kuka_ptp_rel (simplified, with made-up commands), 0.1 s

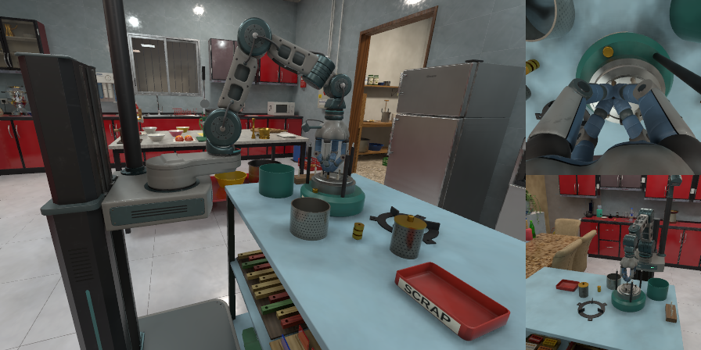R joints -9 23 13 109 0 58 -52, 569 -59 157, 0 0 -100, 79 62 0, 2, tips 0 -10 157, 10 0 158, 0 11 157, -11 0 158. Torso joints 579. Base. Camera 72 -758 374, 33 90 -29, 94 -34 2

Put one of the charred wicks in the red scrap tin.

PTP_REL {A1 0.30, A2 -0.49, A3 -1.44, A4 -2.43, A5 0.05, A6 3.87, A7 0.13}
GRIP(0.0)
